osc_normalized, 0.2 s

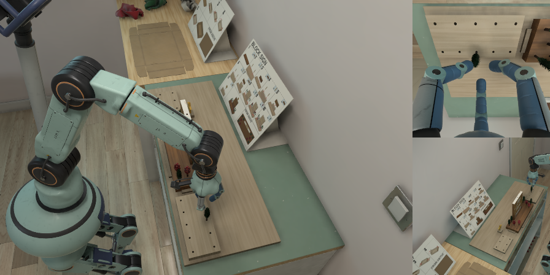R 405 -212 150, -1 1 -100, 50 87 0, 30, tips 0 -23 147, 20 11 146, -20 11 147. Base. Camera 257 -720 1033, 18 64 -74, 97 -25 2

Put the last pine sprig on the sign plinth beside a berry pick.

[0.027, -0.056, -0.133, 0.000, 0.000, 0.000, 0.57, 0.000, 0.000, 0.000, 0.000, 0.000, 0.000, 0.000, 0.000, 0.000, 0.000, 0.000, 0.000]
